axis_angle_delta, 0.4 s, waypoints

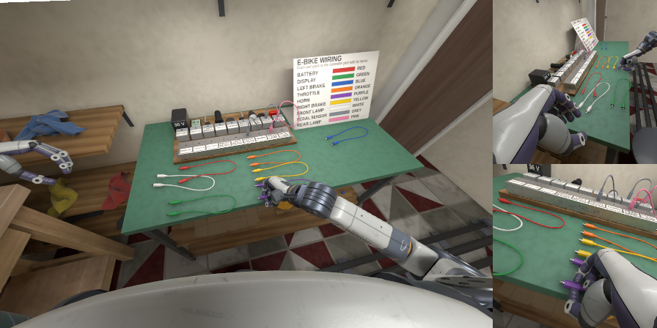R 388 -80 -4, -5 43 -90, 99 11 0, 1, tips 18 34 106, 19 56 107, 6 44 70, -10 41 62, -21 39 56. L 390 479 183, -25 -49 -84, -75 64 -15, 24, tips 15 -28 124, 21 -66 125, 4 -66 125, -12 -67 122, -27 -69 109. Base. Camera 125 -4 539, 61 -3 -79, -5 -100 0

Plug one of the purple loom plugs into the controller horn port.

right position: 0.0 0.0 0.3; gripper: 0.0; thumb: 0.0 0.6 -0.3; index: 0.1 -0.8 -0.4; middle: 0.0 0.0 -0.4; ring: 0.0 0.1 -0.4; little: 0.0 0.0 -0.3
left position: 0.0 0.0 0.0; gripper: 2.3; thumb: 0.0 0.0 0.0; index: 0.0 0.0 -0.1; middle: 0.0 0.1 0.0; ring: 0.0 0.0 0.0; little: 0.0 0.0 0.0
base: 0.0 0.0 0.0
